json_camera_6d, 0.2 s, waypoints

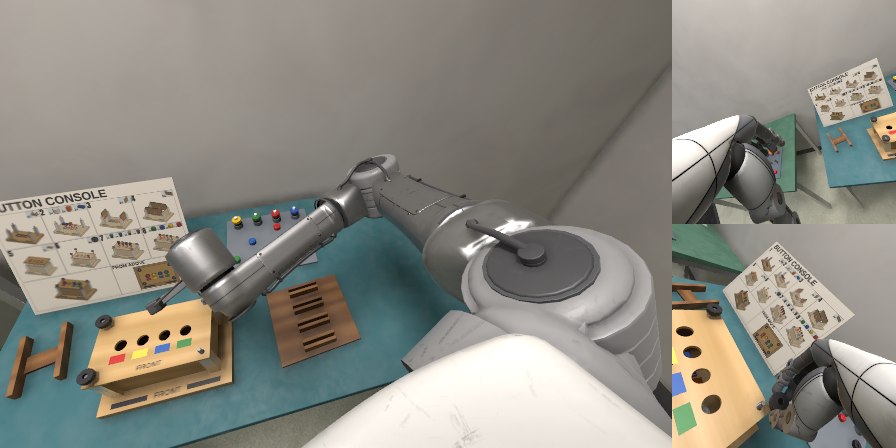R -292 142 622, 0 68 73, -70 -53 48, 18, tips 15 30 134, 27 64 136, 7 65 135, -11 47 60. L -609 208 -10, 0 68 73, 62 58 -54, 104, tips 9 10 133, 25 -112 135, 7 -113 135, -11 -113 131. Base. Head -38 47. Camera 1516, 0 -68 -73
{"right": {"position": [-0.292, 0.142, 0.622], "rotation": [-0.716, 0.510, -0.476, -0.698, -0.529, 0.484], "gripper": 0.018, "thumb": [0.015, 0.030, 0.134], "index": [0.027, 0.064, 0.136], "middle": [0.007, 0.065, 0.135], "ring": [-0.011, 0.047, 0.060]}, "left": {"position": [-0.609, 0.208, -0.010], "rotation": [0.788, -0.451, 0.419, 0.615, 0.578, -0.536], "gripper": 0.104, "thumb": [0.009, 0.010, 0.133], "index": [0.025, -0.112, 0.135], "middle": [0.007, -0.113, 0.135], "ring": [-0.011, -0.113, 0.131]}, "base": [0.000, 0.000, 0.000], "head": [-0.665, 0.821]}

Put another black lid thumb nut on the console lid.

{"right": {"position": [-0.299, 0.150, 0.615], "rotation": [-0.716, 0.509, -0.478, -0.698, -0.527, 0.485], "gripper": 0.003, "thumb": [0.017, 0.052, 0.127], "index": [0.024, 0.051, 0.131], "middle": [0.006, 0.056, 0.131], "ring": [-0.011, 0.047, 0.060]}, "left": {"position": [-0.609, 0.208, -0.010], "rotation": [0.788, -0.450, 0.420, 0.615, 0.578, -0.536], "gripper": 0.104, "thumb": [0.009, 0.010, 0.133], "index": [0.025, -0.112, 0.135], "middle": [0.007, -0.113, 0.135], "ring": [-0.011, -0.113, 0.131]}, "base": [0.000, 0.000, 0.000], "head": [-0.662, 0.821]}
